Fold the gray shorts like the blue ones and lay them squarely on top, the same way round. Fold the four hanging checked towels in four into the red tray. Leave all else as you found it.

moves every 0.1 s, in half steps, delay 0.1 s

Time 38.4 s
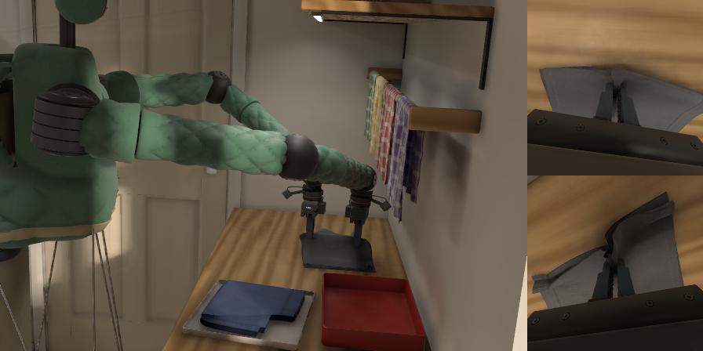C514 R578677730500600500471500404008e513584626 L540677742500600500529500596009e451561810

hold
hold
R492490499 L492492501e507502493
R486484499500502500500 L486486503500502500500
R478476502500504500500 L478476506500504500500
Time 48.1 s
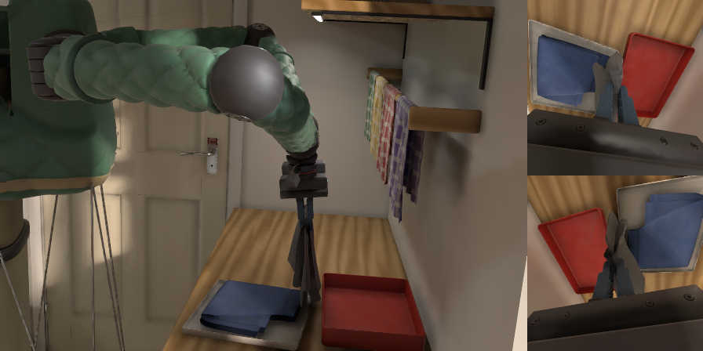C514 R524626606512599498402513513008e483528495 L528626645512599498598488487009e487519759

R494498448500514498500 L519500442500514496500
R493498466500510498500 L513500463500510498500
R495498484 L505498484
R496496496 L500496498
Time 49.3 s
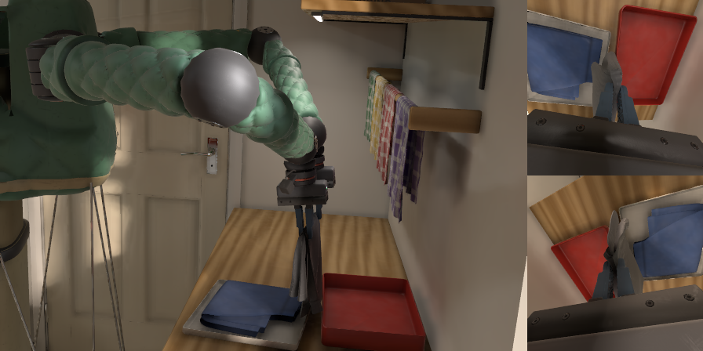C514 R524626596514599497404514522007e474529486 L532627634514599497596486477009e492522748

hold
hold
hold
hold
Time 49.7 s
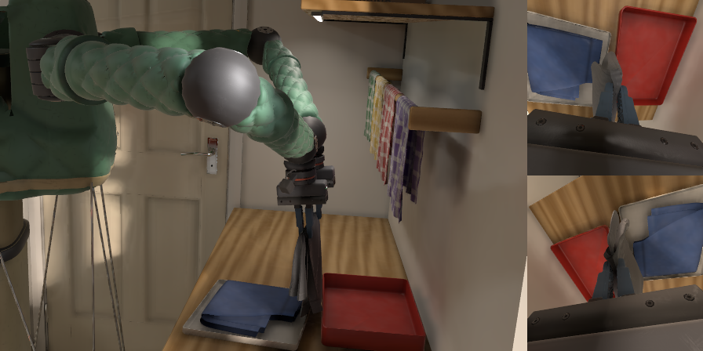C514 R524626596514599497404514522007e474529486 L532627634514599497596486477009e492522748

hold
hold
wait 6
R492500505500500498500 L493502507500500498500
R487506509500500496500 L487506509
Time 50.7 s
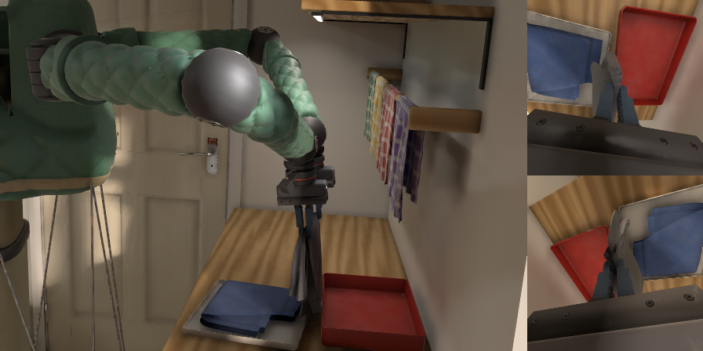C514 R524626596514599497404514522007e474529486 L532627634514599497596486477009e492522748

R481514514497500494500 L479512512499500494500
R475518514497500494500 L475518514497500492500
R471522515497500492500 L471522517497498492500
R467524515499500492500 L469524515497498492500
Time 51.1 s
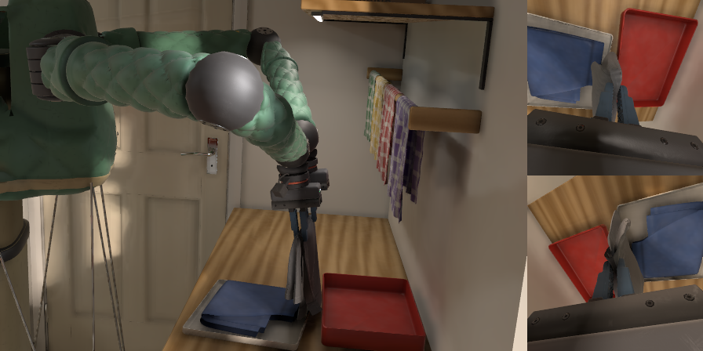C514 R520630598517598496404517522007e476531488 L529630636517598496596482477009e491523750

R467526513499500490500 L467526511499500490500
R469526509497500490500 L467528509499500490500
R469526509497500490500e515516515 L468528507497500490500
R469526509497500488500e515518515 L469528509497500490500
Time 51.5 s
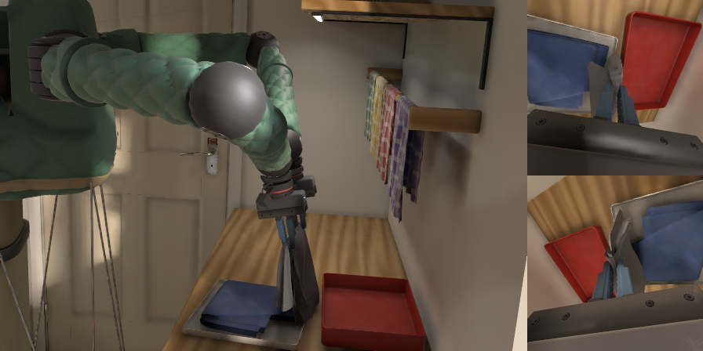C514 R514636600523597495405524521007e477535489 L523636638524597495595476478009e490526753

R467528509497500488500e513524515 L469528509497500488500e500522500
R467530509497500490500e513528513 L469528509497500488500
R468526507499502490500e513520515 L468526507497500490500
R468528507499502490500e514524517 L467530509499500490500
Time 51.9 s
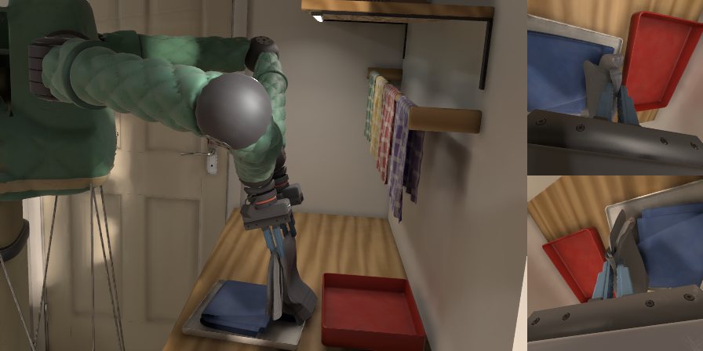C514 R508642602531595493407532521007e480539491 L517642640532595493592468479009e490530755

R469526509497500488500 L469526509499500490500
R467530509497500488500 L467528509497500490500
R469528509497500490500 L467530509497500490500
R468528507497500490500 L469528509497500488500
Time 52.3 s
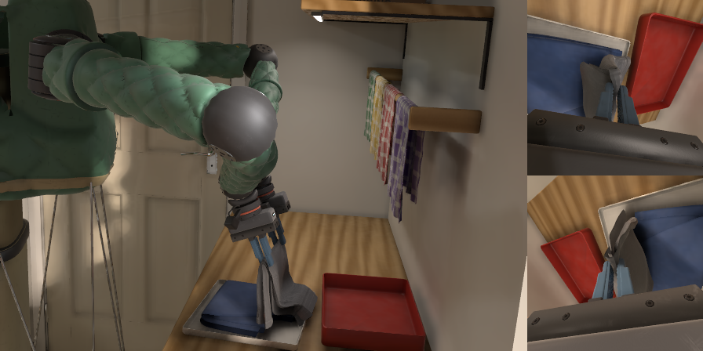C514 R502649603538592492410539521007e482545494 L510649641538592492590461479009e489536756

R466528507497500490500 L466528507497500490500
R467528509497500488500 L468528507497500490500
R467526509499500488500 L467528509499500490500
R466528507497500490500 L467528509499500488500
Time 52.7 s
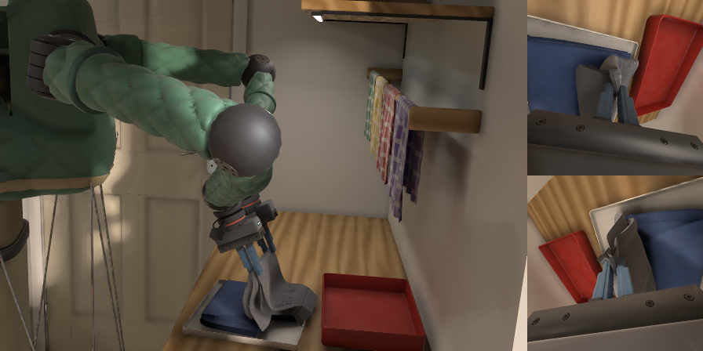C514 R496655604545589490413546520007e485552498 L504655643544589490587455480009e488545758

R469526509497500490500e506544518 L469526509497500488500
R469526509497500488500e495558510 L469526509497500490500
R468528507497500488500e495556510 L467528509497500490500
R466528507497500488500 L468528507497500488500
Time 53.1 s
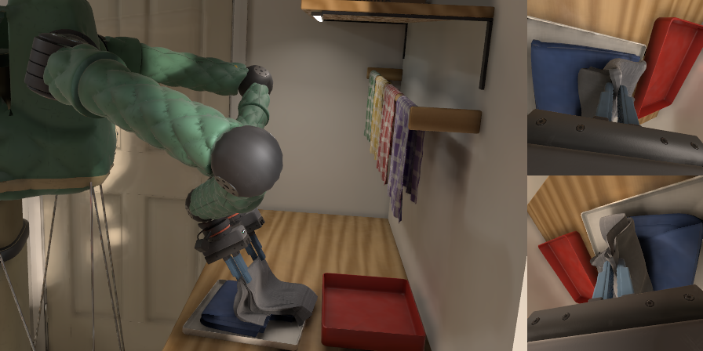C514 R489661606551585488417552519007e485562501 L498661644551585488583448481009e487553759

R469526509497500488500 L469528509497500488500e492540499
R467526509497500488500 L469526509497500488500
R467528509497500488500 L467526509497500488500
R467526509499500488500 L467526509499500488500
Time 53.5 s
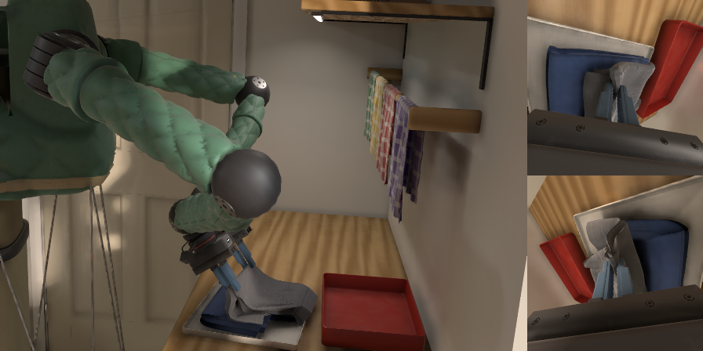C514 R483668607558580487422559518007e486572506 L492668646558580486578440482009e485562760

R465526509499500488500 L465526509499500488500e475564514
R465524509497500488500e492550519 L466524507497500488500e464576525
R469520509497500488500e481556510 L467522509497500488500e464568525
R470518507497500488500e483548510 L471518509497500488500e466560523
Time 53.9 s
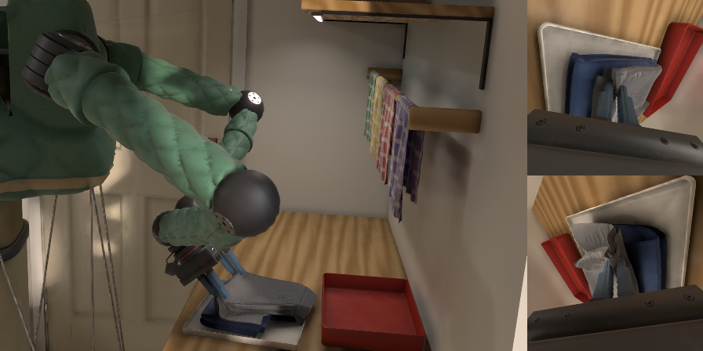C514 R476674609564575486427566517007e485583512 L485674647564575485573434483009e480575763

R474516504497500490500 L474516506497500492500e466554521
R482508506 L482510504497500494500e471540519
R490504505500500498500 L490504503e485520511
Le494508505
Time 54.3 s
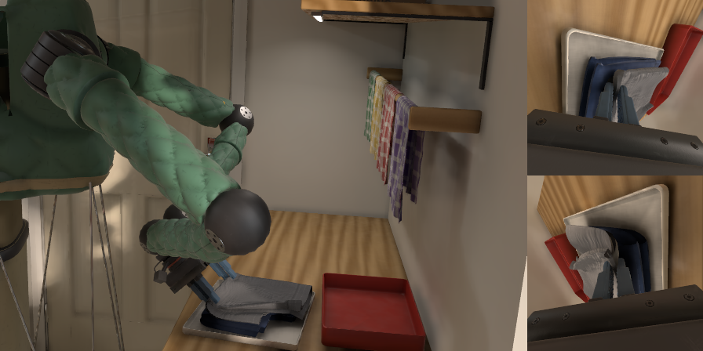C514 R471677610569571484431571516007e483591514 L480677648569571484569429484009e473586767

R498498500 L498498502
hold
hold
hold
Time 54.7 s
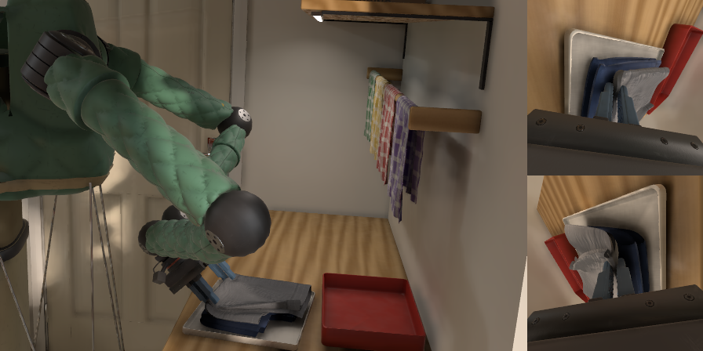C514 R471677610569571484431571516007e483592515 L480677648569570484569429484009e472588767

R496498504500498500500e494502495 L494498505500498500500
R497498506500496500500e487506489 L491498507500496500500
R495500506500494500500e485508487 L489500509500494500500
R495500506500494500500e487506489 L489500509500494500500
R497498506500496500500e491504493 L491500509
